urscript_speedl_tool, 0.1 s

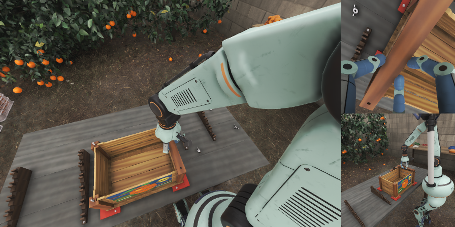R -6 522 251, 3 100 0, -95 2 -32, 36, tips 0 -31 147, 20 13 145, -19 13 145. Base. Head -18 52. Camera 721, 0 79 62, 100 0 0

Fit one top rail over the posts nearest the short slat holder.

speedl(in_tool([0.000, 0.001, 0.021, 0.00, 0.00, 0.00]), a=5)
rq_move(217)
set_thumb([0.000, 0.000, 0.000])
set_index([0.000, 0.000, 0.000])
set_middle([0.000, 0.000, 0.000])
set_base([0.000, 0.000, 0.00])
set_head([0.00, 0.00])
